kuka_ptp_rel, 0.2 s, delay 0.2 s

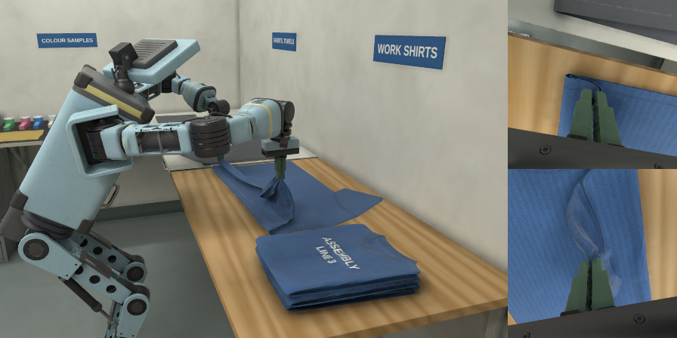R joints 131 44 -94 84 -84 92 -51, 592 -286 133, 2 1 -100, -100 -2 -2, 2. L joints -34 137 56 106 -77 69 -34, 512 238 59, 0 -1 -100, 100 2 0, 4. Torso joints 329. Base. Camera 119 -1558 588, 28 91 -30, 96 -29 -1

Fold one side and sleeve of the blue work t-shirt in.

R: PTP_REL {A1 3.08, A2 2.21, A3 0.40, A4 4.39, A5 2.46, A6 2.27, A7 2.55}
R: GRIP(4.7)
L: PTP_REL {A1 1.15, A2 -0.77, A3 0.18, A4 1.53, A5 0.40, A6 0.77, A7 0.65}
L: GRIP(0.0)
SET_torso({t1 1.5})
